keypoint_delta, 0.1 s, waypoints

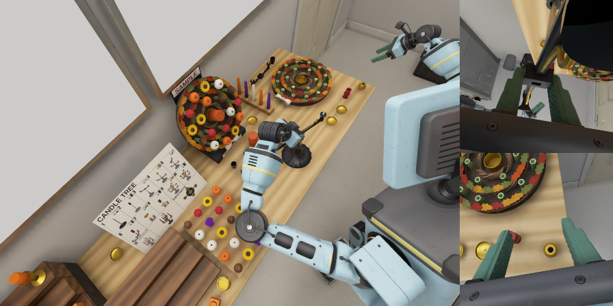R 632 879 960, -54 76 35, 55 1 83, 60. L 187 830 506, 57 72 38, -56 0 83, 30. Base. Camera 1113, -9 88 46, 99 11 0

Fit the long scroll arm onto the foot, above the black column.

R500499500500500499499500500 L510505507527500461490500509 B500500500
